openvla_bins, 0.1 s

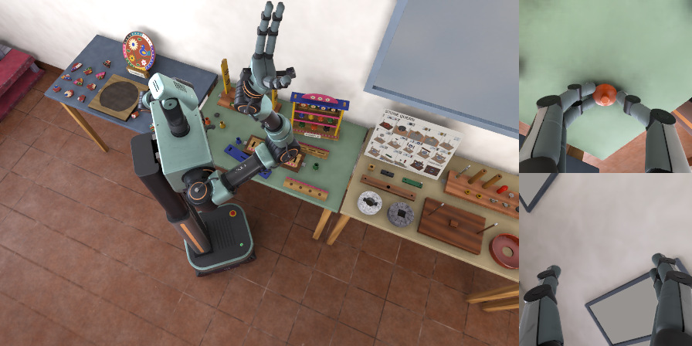R 37 -241 635, 28 -20 -94, -13 -98 17, 126, tips 0 -75 146, 12 74 147, -12 74 147. L -337 -201 2088, 2 44 90, 22 87 -43, 28, tips 0 24 145, 12 -22 146, -12 -22 146. Base. Camera 2553, -3 -44 -90

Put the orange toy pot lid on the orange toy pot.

128 128 128 128 128 128 255 128 128 128 128 128 128 128 128 128 128 127 126 128 128 128 28 128 128 128 128 128 128 128 128 128 128 128 128
